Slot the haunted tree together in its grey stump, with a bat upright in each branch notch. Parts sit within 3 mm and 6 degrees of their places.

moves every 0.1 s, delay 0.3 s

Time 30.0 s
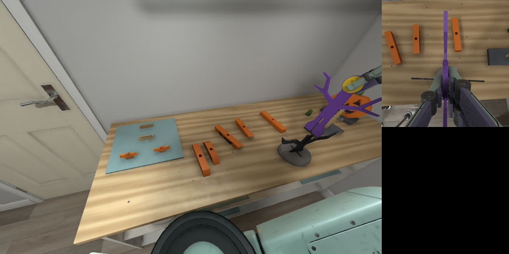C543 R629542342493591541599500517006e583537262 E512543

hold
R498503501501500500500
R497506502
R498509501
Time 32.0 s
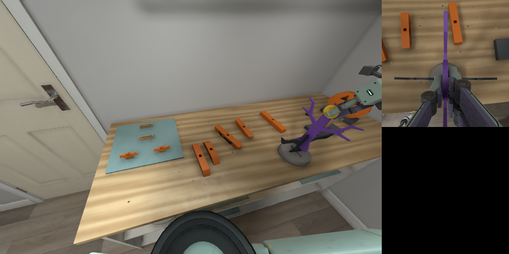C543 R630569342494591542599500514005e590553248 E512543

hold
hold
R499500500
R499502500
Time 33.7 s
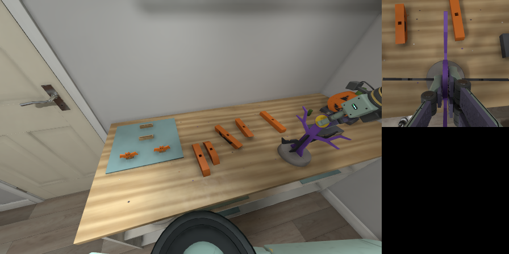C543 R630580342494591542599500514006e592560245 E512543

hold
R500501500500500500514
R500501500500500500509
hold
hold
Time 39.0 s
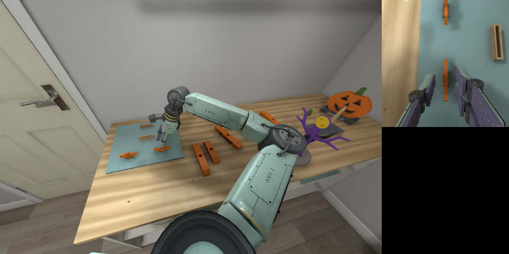C543 R465616349460591490476500597028e567574310 E512543

R500509500
R500504500501500500500
hold
hold
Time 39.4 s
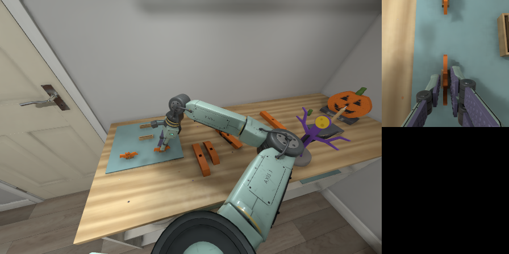C543 R465623349460591490476500597015e567578310 E512543

R500500500500500500485
hold
hold
hold
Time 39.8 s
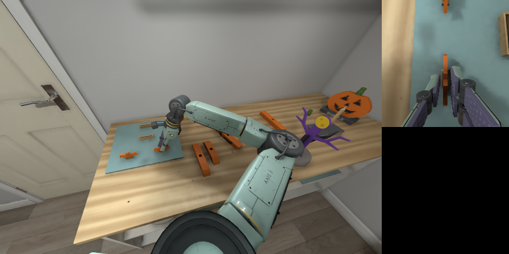C543 R465624349460591491476499597015e568578310 E512543

hold
hold
hold
hold
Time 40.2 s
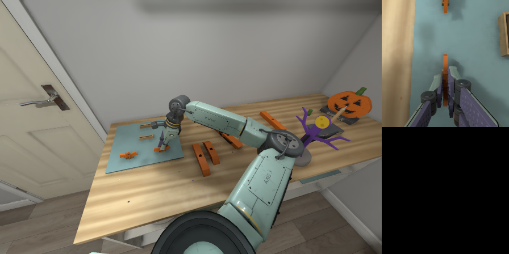C543 R465624349460591491476499597006e568578310 E512543

hold
hold
R500491500
R503481501500501500500
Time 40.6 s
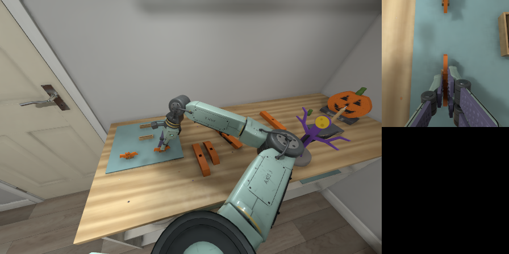C543 R465624349460591491476499597006e568578310 E512543

R516475503500505500500
R531474505500509500500
R543474507500512500500
R547475508499512500500
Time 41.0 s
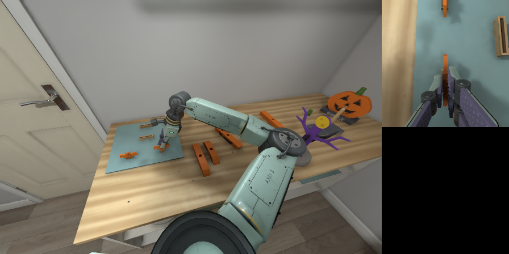C543 R466619349460591492477499597006e568576309 E512543

R549475508499513500500
R549475507500513500500
R549476506500513499500
R550476506499513499500
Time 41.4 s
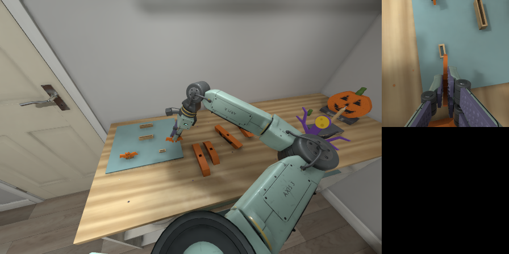C543 R485608352459591498494499600006e577572299 E512543

R549476505499512500500
R550475505500512500500
R550476504500513500500
R550476504500513499500
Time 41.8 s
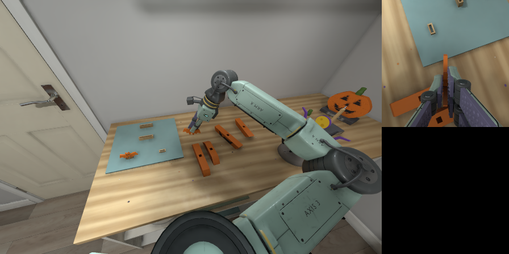C543 R506597355460591506514500599006e584568285 E512543

R550477504500513499500
R550477503500513500500
R550477503500513500500
R551477502500513500500
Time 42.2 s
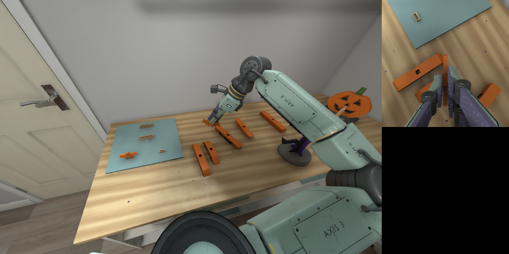C543 R527587356461591513532499595006e588564274 E512543

R551478501500512499500
R551479501500513499500
R552479501500513499500
R552479500500513500500
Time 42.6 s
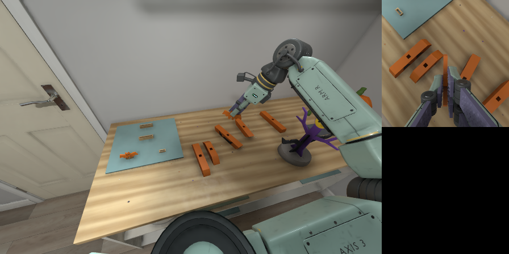C543 R549577357464591520549500587006e590560266 E512543

R552481499500513500500
R552482499500513499500
R554483498500514499500
R554484497500514499500
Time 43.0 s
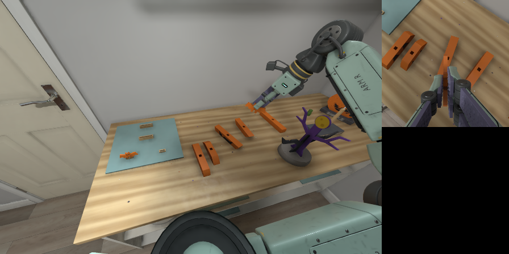C543 R571568357468591527565500576006e590555261 E512543

R554487496500514499500
R555489495500514499500
R555492494500514499500
R556494494500514499500
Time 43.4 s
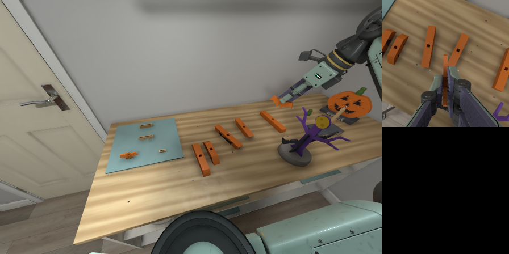C543 R593561356474591532578500562006e588550260 E512543

R556499494500514499500
R555504493500514499500
R554512491500514499500
R550519490500513499500
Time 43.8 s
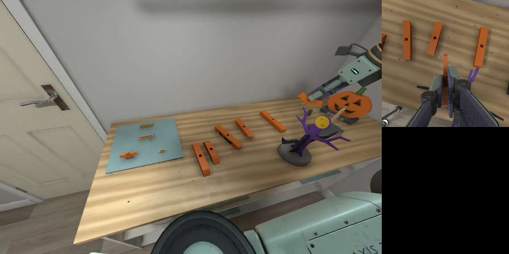C543 R617557353481591537589501545006e586546263 E512543

R546530491499512499500
R539537492499511498500
R531545493499509498500
R522548494500506499500
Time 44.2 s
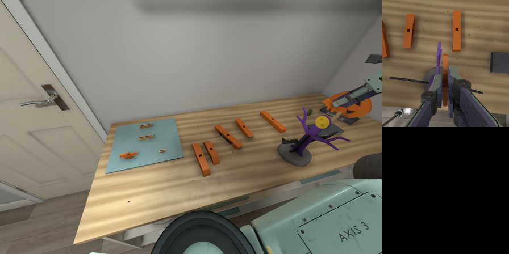C543 R639563348488591540596501527006e584546270 E512543

R512544497500504500500
R506535499500503500500
R502525500
R500516500
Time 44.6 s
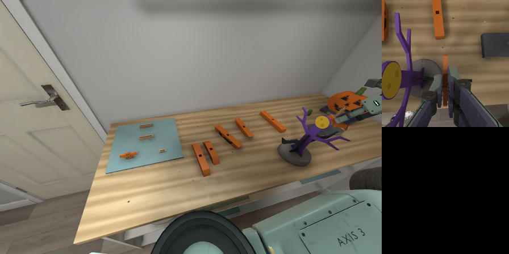C543 R650582345494592540599500516006e588554268 E512543

R500508500
hold
hold
R500500500
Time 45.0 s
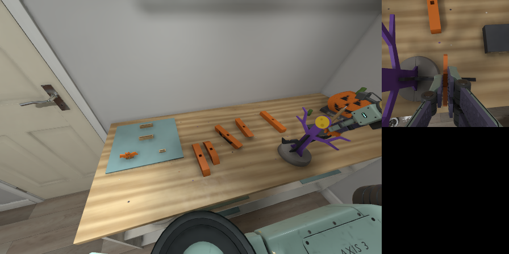C543 R651591345495592540599500514006e591561263 E512543

R500502500
R500504499500500499500
R501506499
R501506500
R500506500
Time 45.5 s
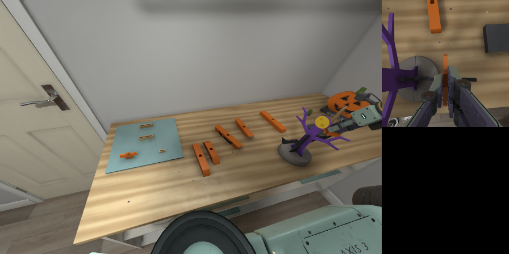C543 R651592345495592540599500514006e591561263 E512543

R500505500
R500505500
R500505500
R500505500
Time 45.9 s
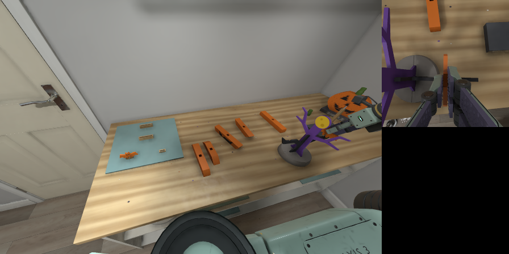C543 R651594345495592540599499514006e591563261 E512543

R500505500
R500505500
R500506500
R500506500
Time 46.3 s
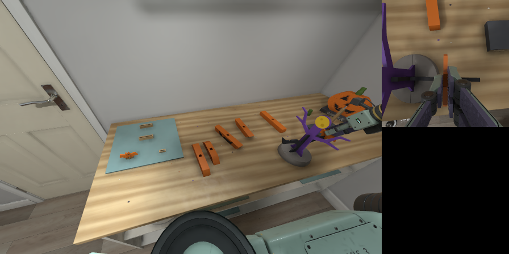C543 R652596345495592540599499514006e592564260 E512543

R500505500
R500503500
hold
hold
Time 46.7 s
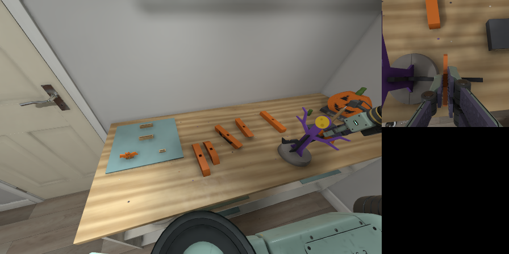C543 R652599345495592540599499514006e592565260 E512543

R500500500500499500514
R500500500500499500509
hold
hold
hold
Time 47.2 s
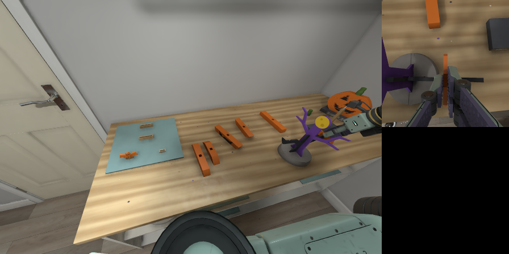C543 R652599345495592540599499514006e592566259 E512543

hold
R500487500500500500515
R500473500
R498459500
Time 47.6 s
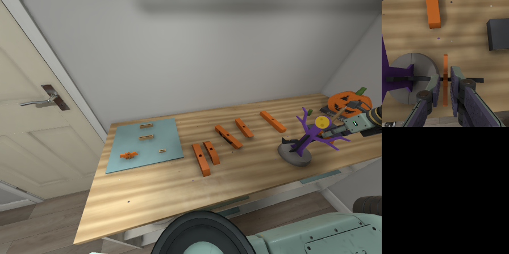C543 R652599345495592540599499515015e592566259 E512543

R495452500500499500500
R489447500499498500500
R482449499498497500500
R472454500498494500500
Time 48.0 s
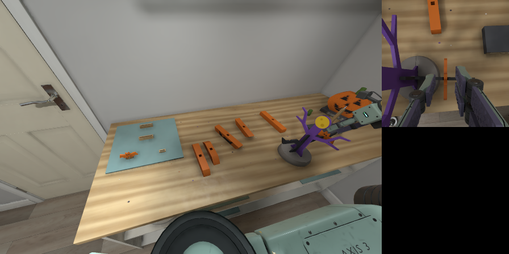C543 R651587345495592540599499515030e591560262 E512543

R463462500498492499500
R454473499497491499500
R449484498496490500500
R447494499496489500500
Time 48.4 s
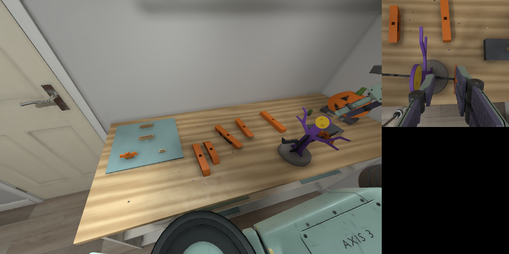C543 R642566345493592538598499522030e586548267 E512543

R443500499496488500500
R443505498496488499500
R445508498497488499500
R445511499497488500500
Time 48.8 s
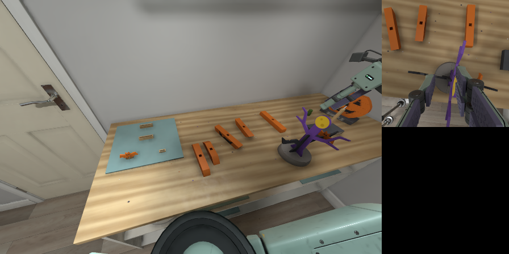C543 R620560345490594531593498536030e587545258 E512543

R446513499496488500500
R445514499496488499500
R445515499497489499500e501501498
R445516499497489499500
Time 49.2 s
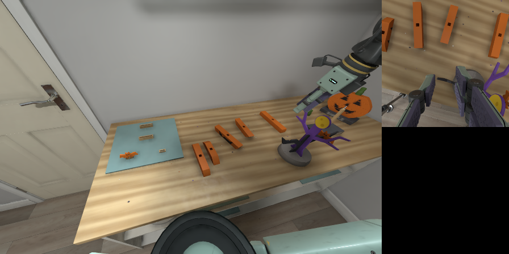C543 R597563344487596525586498551030e588546251 E512543

R446516499497489499500
R446517499497488499500
R446517499497488499500
R446517499497489498500
